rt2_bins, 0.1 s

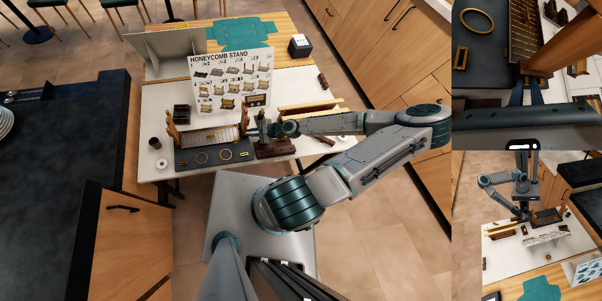R 429 100 851, 20 74 -65, 81 25 53, 13. Base. Head 8 66. Camera -17 158 1599, 40 6 -91, 14 -99 0

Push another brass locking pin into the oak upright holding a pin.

0 128 128 128 128 128 128 196 128 128 128 128 128
